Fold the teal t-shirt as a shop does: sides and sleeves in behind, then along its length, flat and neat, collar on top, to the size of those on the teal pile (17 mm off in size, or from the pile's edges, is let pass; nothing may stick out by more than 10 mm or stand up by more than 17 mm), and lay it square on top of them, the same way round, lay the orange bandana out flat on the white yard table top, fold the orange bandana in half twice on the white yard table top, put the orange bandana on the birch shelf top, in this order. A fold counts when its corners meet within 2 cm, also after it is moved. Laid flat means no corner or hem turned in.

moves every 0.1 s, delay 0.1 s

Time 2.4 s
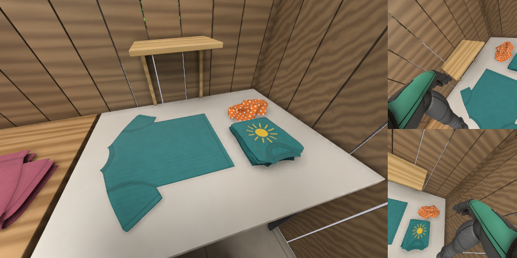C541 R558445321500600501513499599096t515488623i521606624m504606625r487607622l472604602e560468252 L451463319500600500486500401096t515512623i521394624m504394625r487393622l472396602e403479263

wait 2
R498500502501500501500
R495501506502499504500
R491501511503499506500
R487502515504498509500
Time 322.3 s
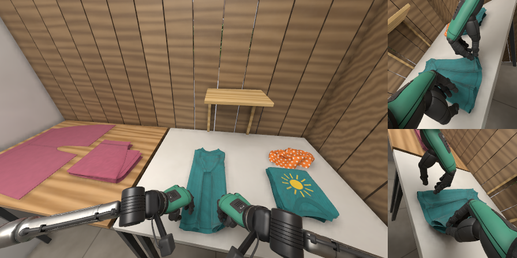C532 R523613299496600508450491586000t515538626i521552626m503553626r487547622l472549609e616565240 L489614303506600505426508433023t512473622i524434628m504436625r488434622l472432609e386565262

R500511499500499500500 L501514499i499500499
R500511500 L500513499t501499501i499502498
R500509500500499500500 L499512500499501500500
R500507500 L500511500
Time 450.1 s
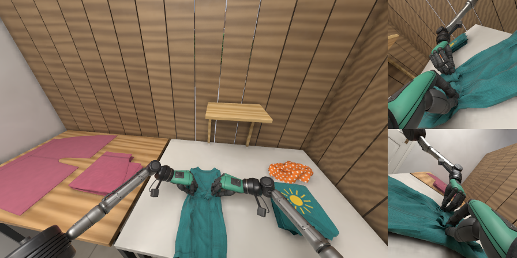C530 R524632341448584516420445525001t516537626i522552626m508553628r487548622l473549610e584593250 L495635343531595502405531495000t513460625i522450626m508447627r487453622l473451609e416589272

R517486504498500494500 L501492501
R517487503498499494500 L501492501
R517486504498499494500 L501492501
R515488503498500495500 L501493501
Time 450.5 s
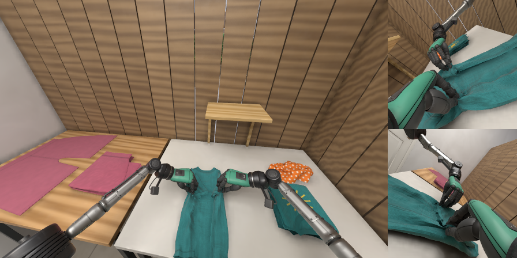C530 R531627342455588514416453525000t515537626i522552626m504553628r487548622l473549610e589589251 L495632344531595502405531495000t513460625i522450626m509447627r487453622l473451609e415588273

R512490503499500496500 L501495500
R508494501499500497500 L501497500
R504496501
L500499500
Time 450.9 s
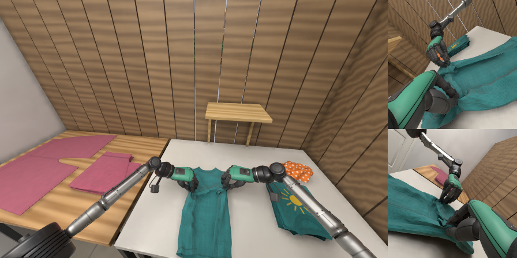C530 R535624343460591512413458526000t515537626i522552626m504553628r487548622l473549610e592586253 L496630344531595502405531495000t513460625i522450626m509447627r487453622l473451609e415588273

hold
R500500500
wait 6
R498500499e502498500
R495501499e502499500 L501500499
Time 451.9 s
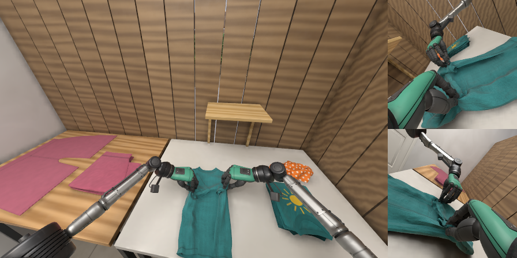C530 R535623343460591512413458526000t515537626i522552626m504553628r487548622l473549610e592586253 L496630344531595502405531495000t513460625i522450626m509447627r487453622l473451609e415588273

R491502498500500499500 L501501499
R488504498 L501503499
R486505498500500499500 L501503500
R486507498500500499500 L501503500
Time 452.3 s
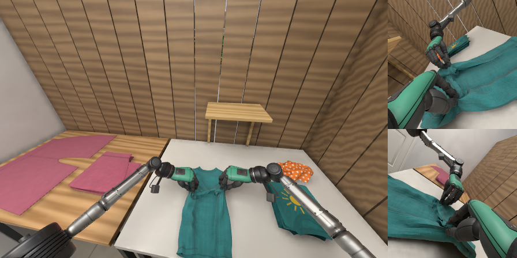C530 R531624342460591512413459526000t515537626i522552626m504553628r487548622l473549610e592586253 L496631344531595502405531495000t513460625i522450626m509447627r487453622l473451609e415588273

R487507497500500498500 L501503500
R487507497 L501502499
R488508498499500499500 L502503499
R489510499499500499500
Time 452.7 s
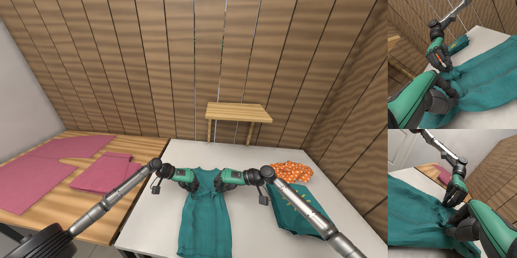C530 R526628342462592512412460526000t515537626i522552626m504553628r487548622l473549610e590587253 L496632343531595502405531495000t513460625i522450626m509447627r487453622l473451609e416589273

R490511499 L501503500
R491510499500500499500 L501502500
R493509499 L501502499
R495506499500500499500 L501501499
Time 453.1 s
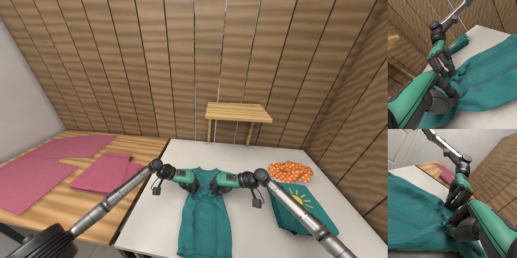C530 R522632341463592511412462527000t515537626i522552626m504553628r487548622l473549610e588589254 L497633343531595502405531495000t513460625i522450626m509447627r487453622l473451609e416589273

hold
hold
hold
R501501499 L499501500
R502502499 L498502500
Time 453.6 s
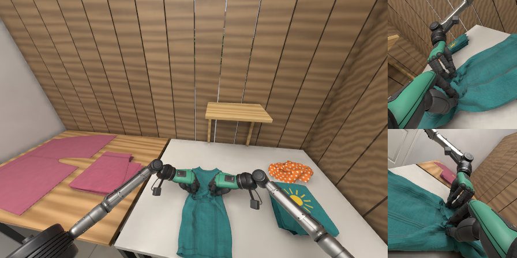C530 R521633341464593511411462527000t515537626i522552626m504553628r488548622l473549610e587589254 L497633343531595502405531495000t513460625i522450626m509447627r487453622l473451609e416589273

R504503499 L498503499
R504503498 L497504499
R504503498 L497504500
R503503498 L497504500
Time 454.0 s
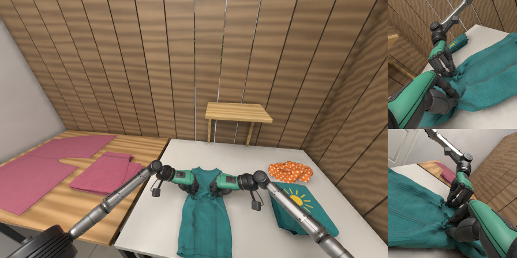C530 R523634340464593511411462527000t515537626i522552626m504553628r488548622l473549610e587589253 L496635343531595502405531495000t513460625i522450626m509447627r487453622l473451609e416589273

hold
hold
hold
R500501500499503498500t505544477i497478489m501485492r500500499l499501500 L500501500500498501500t507461479i496523489l500499500
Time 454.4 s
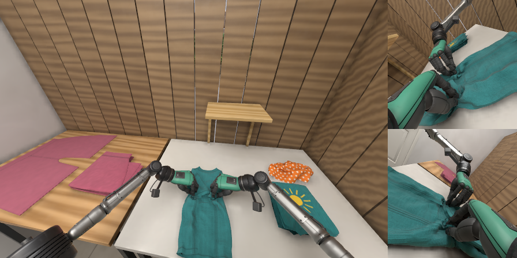C530 R523635340464593511411462527000t515537626i522552626m504553628r488548622l473549610e587589253 L496635343531595502405531495000t513460625i522450626m509447627r487453622l473451609e416589272

R500501500498506497500t503529486i498488494m500493494r499505500l498507501 L500500500499495502500t505475488i498510495m496506495r500494501l498494501
R500500500497507497500t501505496i499505499m499508499r500512500l499513500 L499500499498494502500t502499497i499494499m496495498r500487500l498485501
R501500500497508498500t500491499i499510499m499512500r500515501l500515500 L499500500499494502500t502512500i499485500m497488499r500486500l499483501
R502500500498508497500t501488499i500514499m501512499r501512500l501514500 L499500500499494503500t503516500i499484500m498487499r501491499l501489500
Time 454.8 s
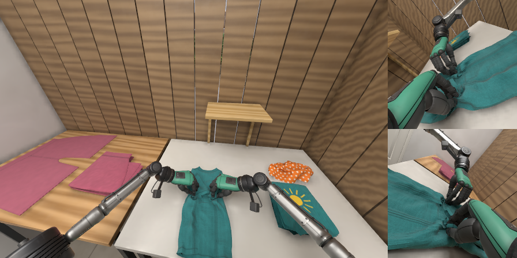C530 R524635340468594511412466534003t515539624i521556626m503558626r487556622l472558610e589589252 L495635343529596502405529488000t513459623i522446625m505444625r487444622l471442610e415589272

R502500499498507497500t500486500i500513499m501509498r500509499l501508499 L499499500499493503500t502515502i499487500m499489500r500491500l501494499
R502499499498507497500i500506501m500503499r500504499 L499499500499493502500t500506501i500496500m499496500r500494500l501496499
R502500499497507497500t500495500i500500501l500501499 L499499500499494502500t500501500
R503499500498507497500t500501500i500502500m500501500r500499500l500499500 L498500501499494503500t500498500i500502500m500502500
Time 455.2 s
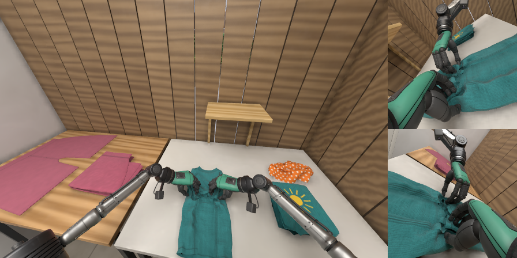C530 R525635340473596511415471544027t515526624i521569625m504568625r487567621l473568609e591589250 L495635343525597503405525479027t515474625i521432625m504432625r487434622l472432609e413589270

R505499500498507497500t501507499i500500499m500500499r500497500l500498500 L497499501499494503500
R505498499498508498500t501512498i500498499m500498499 L496499500499493503500
R505498499498508498500t501515497i500494499m500497499e508495497 L496498500499493502500
R505496499498507497500t501514496i500493498m500496499e507494499 L496497501498494502500
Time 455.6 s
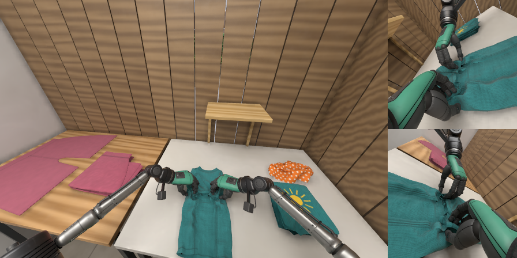C530 R526635340477597511420475554017t516534622i521567625m504566624r487564621l473566609e593588248 L493635343521598504407521470024t516473625i521434625m504434625r487433622l472431609e412589269

R505494500498507497500t500508498i500496499l500499500 L495494503499494502500
R506492500497507497500t500500501i500499500m500499500r500499500l500498500 L495491504499494503500
R506490501497507497500t499496502i500502501r500498500 L495489503499493503500
R506487502497507497500t499495502m500500501l500498500 L496486504499493503500
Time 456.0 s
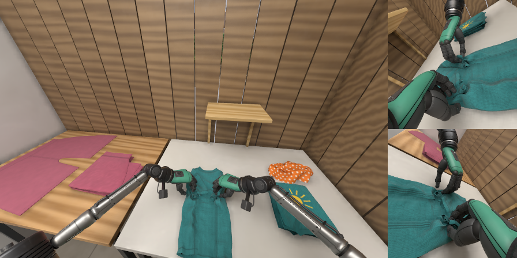C530 R529633340483598509425481563007t516542621i521563624m504564624r487563621l472565609e595587248 L491633345517598504409517462024t516473625i521434625m504434625r487433622l472431609e410588269

R506485502497507497500t500495502r500498500 L495485505499494503500
R506483502498507497500i500501501 L495484506499494502500
R506484502498506497500t500497501l500499500 L495484505499495502500e495493506
R505485501498505498500t499491501m500502501r500505500l500505500 L496485504499495502500
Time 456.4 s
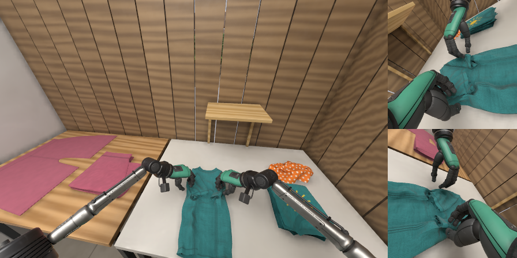C530 R532627340487599507430486570013t516536624i521565625m504564625r487561621l472564609e597585249 L489627346514599503413514453024t516473625i521434625m504434625r487433622l472431609e408586270

R504487501498505498500i500501500m500502500r500506500 L497486504499496502500
R503489501m500502500 L498490503499497501500
R502493501499502499500 L498492503499498501500
R501496501
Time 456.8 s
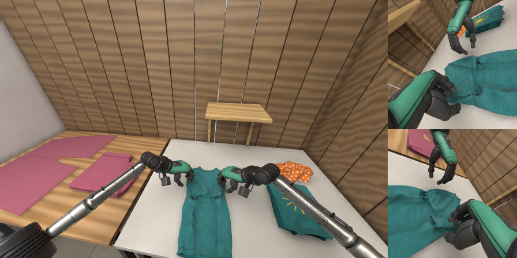C530 R533622341490599506434489575023t514528624i521566625m504566625r487567621l472568609e598584249 L488622348511599503415511449024t516473625i521434625m504434625r487433622l472431609e407584272

hold
hold
hold
R500501499501499501500t501503500i500499500r500498500l500498500
R500502500502497502500t501508499i500497500m500499500
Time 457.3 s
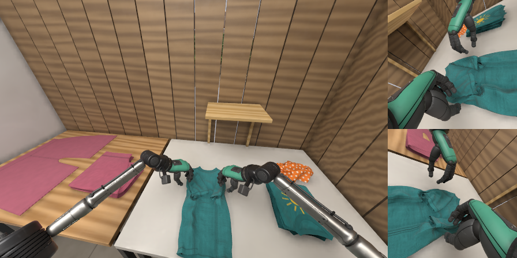C530 R533621341490599506435489575023t514528624i521566625m504566625r487567621l472568609e598583250 L488621348511599502415510448024t516473625i521434625m504434625r487433622l472431609e407584272

R501504500503494503500t501502500i500499500m500499500
R501505500504491505500t500499500i500499500m500498500
R501507500505489506500
R501507500505488507500t500498500
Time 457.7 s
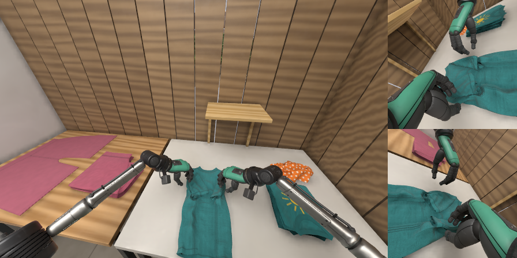C530 R533623341484598509429483568019t515531624i521564625m504565625r487565621l472567609e599583249 L488621348511599502415510448024t516473625i521434625m504434625r487433622l472431609e407584272

R500507500505488507500
R500508500505488507500
R499508501506488507500
R499508501506488507500
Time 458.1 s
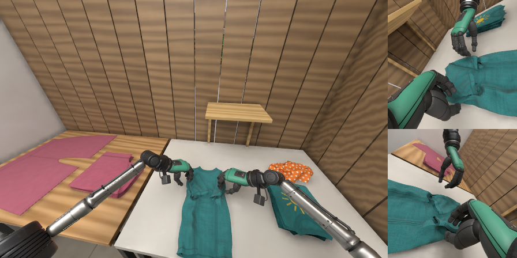C530 R533626341473596512420471553019t515530624i521564625m504564625r487565621l472567609e598585248 L488621348511599502415510448024t516473625i521434625m504434625r487433622l472431609e407584272

R497508500506488507500
R496509500505488507500
R494508501505488506500
R494507501505490506500
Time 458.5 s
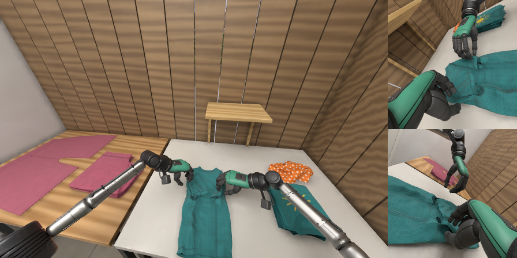C530 R531630342462591514416459537020t515530624i521564625m504564625r487565621l472567609e594588249 L488621348511599502415510448024t516473625i521434625m504434625r487433622l472431609e407584272

R494505501504492504500
R496504500502495503500
R498501501501497502500
hold
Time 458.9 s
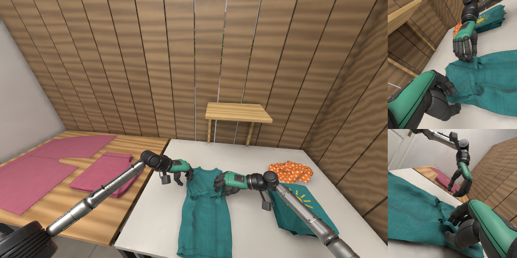C530 R529631342455588514416453526020t515530624i521564625m504564625r487565621l472567609e589589252 L488621348511599502415510448024t516473625i521434625m504434625r487433622l472431609e407584272

R500499500
hold
hold
Rt500504500i500495500m500495500r500495500l500495500
R500500500
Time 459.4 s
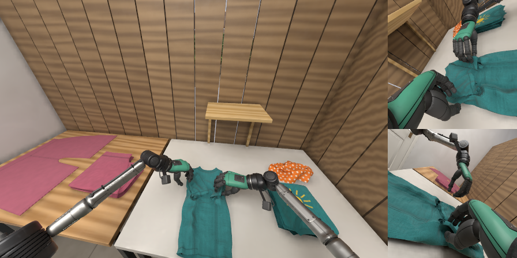C530 R529631342455588514416453526019t515530624i521564625m504564625r487565621l472566609e588589252 L488621348511599502415510448024t516473625i521434625m504434625r487433622l472431609e407584272

Rt500504500i500495500m500495500r500495500l500495500
R499500500t500504500i500495500m500495500r500495500l500495500
Ri500495500m500495500r500495500
Rt500504500i500495500m500495500r500495500l500495500
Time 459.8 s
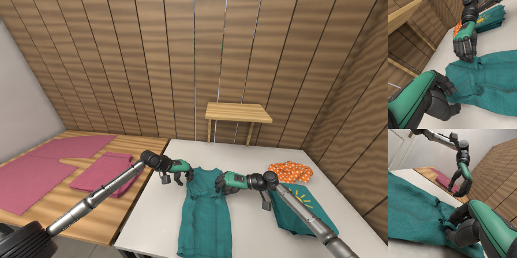C530 R529631342455588514416453526008t515535624i521558626m504557625r487558622l472559609e588589252 L488621348511599502415510448024t516473625i521434625m504434625r487433622l472431609e407584272

Rt500504500i500494500m500495500r500495500l500495500
Rt500504500i500494500m500495500r500495500l500495500
Rt500505500i500493499m500494500r500495500l500495500
Rt500507499i500493498m500494499r500495500l501495500
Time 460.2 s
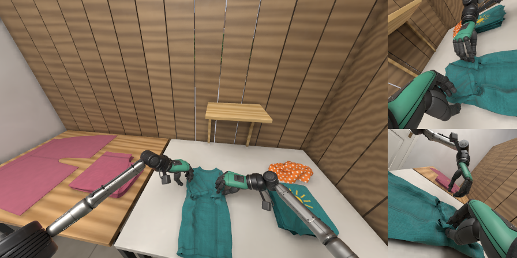C530 R529631342455588514416453526002t515536625i521553626m504552626r487552622l472554609e588589252 L488621348511599502415510448024t516473625i521434625m504434625r487433622l472431609e407584272

Rt500505499i500495499m500498499r500496500
Rt502520493i499488496m501494497
Rt504534485i498481492m501490495l500499500
Rt506543477i497476488m501487493
hold
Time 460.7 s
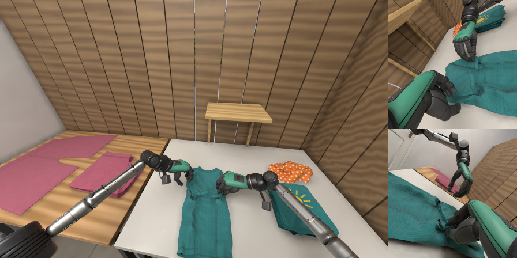C530 R529631342455588514416453526000t515536625i521551626m504550626r487548622l473549609e588589252 L488621348511599502415510448024t516473625i521434625m504434625r487433622l472431609e407584272

R500500500
hold
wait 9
R501496501500500498500
R502492501499500497500
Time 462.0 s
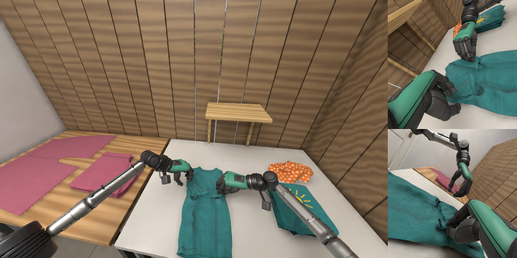C530 R529632342455588514416453526000t515537625i521550626m506550626r487547622l472549609e588589252 L488621348511599502415510448024t516473625i521434625m504434625r487433622l472431609e407584272

R502488503499500496500
R502487503499500496500
R503485503499500496500
R504484503499500496500
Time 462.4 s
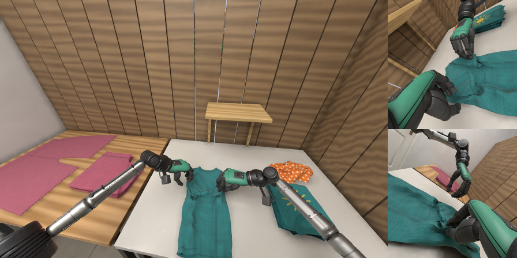C530 R530628343459590513414457526000t515537625i521550626m506550626r487547622l472549609e590587253 L488621348511599502415510448024t516473625i521434625m504434625r487433622l472431609e407584272

R503486503499500496500
R502490503499500497500
R501494501
hold
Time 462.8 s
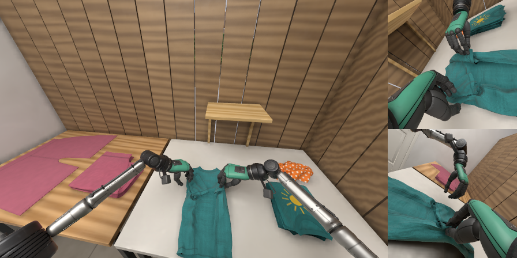C530 R531622344464593512411462527000t515537625i521550626m506550626r487547622l472549609e592585255 L488621348511599502415510448024t516473625i521434625m504434625r487433622l472431609e407584272

hold
hold
L500499499m500499500
L501499495500501500500t499503500i500497500m500497500r500497500l500497500
L503500490500502500500
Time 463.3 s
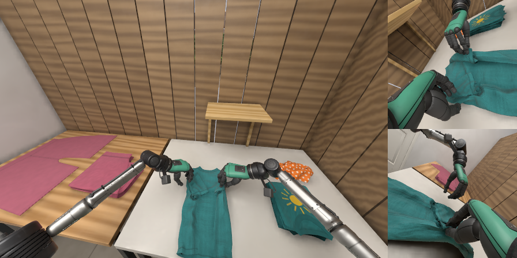C530 R531622344464593511411462527000t515537625i521550626m506550626r487547622l472549609e592584255 L488621348511599502415510449024t516473625i521434625m504433625r487433622l472431609e407584272

L506500484501504499500l500498500
L508500480501505499500t500501500
L511499475500506499500
L514500472500508500500
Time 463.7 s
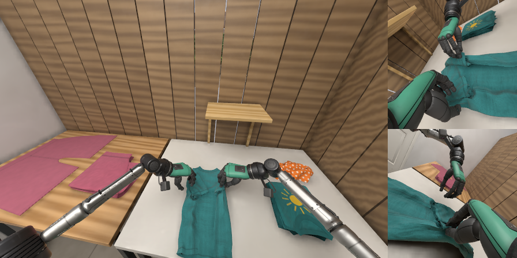C530 R531622344464593511411462527000t515537625i521550626m506550626r487547622l472549609e592584255 L490621341512599503412512454030t515475625i521431625m504431625r487430622l472428609e406584270

L516500470501509499500
L518500471501509499500
L520499475500509499500
L522500479500510499500
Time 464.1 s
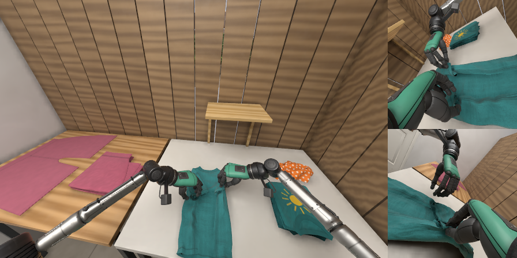C530 R531622344464593511411462527000t515537625i521550626m506550626r487547622l472549609e592584255 L497621330513599502407513464030t515475625i521431625m504431625r487430622l472428609e405585267

L525500484500510499500
L528502487500509499500
L531504489501509499500
L533507489501509499500
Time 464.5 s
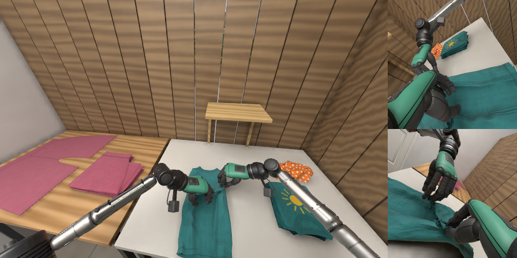C530 R531622344464593511411462527000t515537625i521550626m506550626r487547622l472549609e592584255 L508622323514599501404514477030t515475625i521431625m504431625r487430622l472428609e410588269

L532509490501510499500
L528510492501510499500
L520511495501509498500
L512512497501509498500
